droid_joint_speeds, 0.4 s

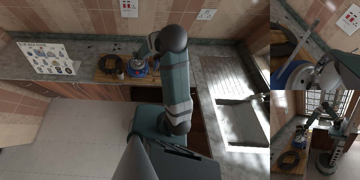R joints -29 41 106 -8 6, 580 312 142, 3 8 -100, 91 42 6, 9, tips 17 30 106, 18 64 108, 7 43 74. Torso joints 784. Base. Head 12 67. Camera -3 185 831, 38 8 -92, 20 -98 0

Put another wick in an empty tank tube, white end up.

[0.13, -0.49, 0.70, -0.21, -0.17, 0.91, 0.000, 0.000, 0.000, 0.000, 0.000, 0.000, 0.000, 0.000, 0.000, 0.000, 0.000, 0.000, 0.000, 0.00, 0.00]
